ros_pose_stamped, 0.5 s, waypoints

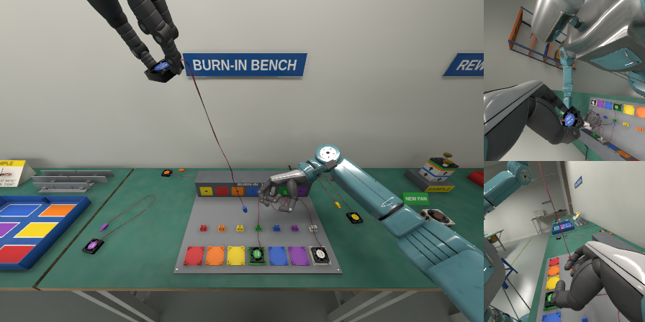R 455 -87 134, -75 34 -57, 41 91 0, 14, tips 17 26 107, 18 68 107, 7 44 74. L 428 105 492, 30 -21 -93, 55 84 -1, 24, tips 15 -16 124, 15 -66 125, 7 -44 63. Base. Head 0 37. Camera 176 0 516, 80 0 -60, 0 -100 0
right_pose: {position: {x: 0.4550, y: -0.0870, z: 0.1343}, orientation: {x: -0.188, y: -0.867, z: -0.096, w: 0.452}}
right_gripper: {position: 0.0145}
right_thumb: {thumb_x: 0.0174, thumb_y: 0.0263, thumb_z: 0.1066}
right_index: {index_x: 0.0175, index_y: 0.0679, index_z: 0.1074}
right_middle: {middle_x: 0.0066, middle_y: 0.0436, middle_z: 0.0743}
left_pose: {position: {x: 0.4279, y: 0.1054, z: 0.4917}, orientation: {x: 0.280, y: 0.941, z: -0.060, w: 0.177}}
left_gripper: {position: 0.0240}
left_thumb: {thumb_x: 0.0153, thumb_y: -0.0162, thumb_z: 0.1244}
left_index: {index_x: 0.0148, index_y: -0.0660, index_z: 0.1253}
left_middle: {middle_x: 0.0069, middle_y: -0.0443, middle_z: 0.0632}
base: {forward: 0.0000, left: 0.0000, turn_left: 0.000}
head: {pan: 0.002, tilt: 0.643}

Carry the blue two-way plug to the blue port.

right_pose: {position: {x: 0.4550, y: -0.0778, z: 0.1186}, orientation: {x: -0.188, y: -0.867, z: -0.095, w: 0.452}}
right_gripper: {position: 0.0146}
right_thumb: {thumb_x: 0.0173, thumb_y: 0.0262, thumb_z: 0.1065}
right_index: {index_x: 0.0176, index_y: 0.0677, index_z: 0.1073}
right_middle: {middle_x: 0.0066, middle_y: 0.0435, middle_z: 0.0740}
left_pose: {position: {x: 0.3898, y: 0.0317, z: 0.4990}, orientation: {x: 0.344, y: 0.922, z: -0.095, w: 0.151}}
left_gripper: {position: 0.0089}
left_thumb: {thumb_x: 0.0162, thumb_y: -0.0287, thumb_z: 0.1226}
left_index: {index_x: 0.0163, index_y: -0.0553, index_z: 0.1225}
left_middle: {middle_x: 0.0069, middle_y: -0.0444, middle_z: 0.0631}
